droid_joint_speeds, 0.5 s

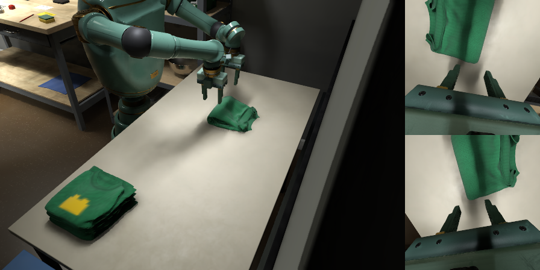R joints 106 23 -113 94 -104 77 -44, 496 -81 128, 1 9 -100, 100 0 1, 56. L joints 64 20 -55 95 112 -136 21, 495 90 129, 1 -8 -100, -100 0 -1, 56. Torso joints 319. Base. Camera 920 -1003 763, -35 69 -63, 89 46 1

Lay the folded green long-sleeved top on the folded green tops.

[-0.07, 0.01, -0.03, 0.09, -0.16, -0.15, 0.20, 0.52, -0.20, -0.04, 0.09, 0.08, -0.31, 0.07, -0.09, 0.52, 0.001, 0.000, 0.000, 0.000]
